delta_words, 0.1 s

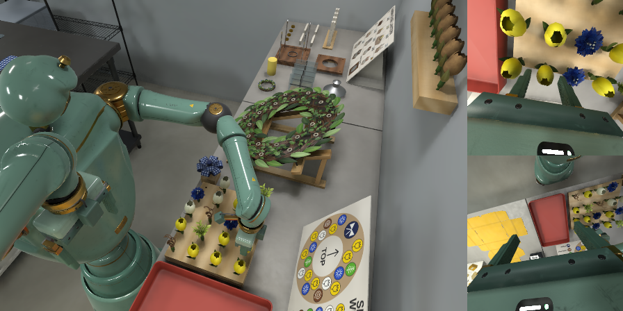R -272 539 285, 0 100 0, 35 0 94, 110. L 30 880 434, -5 100 3, 34 -1 94, 54. Base. Camera 971, -1 75 67, 100 1 0

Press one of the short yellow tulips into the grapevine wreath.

L down 5 away 1
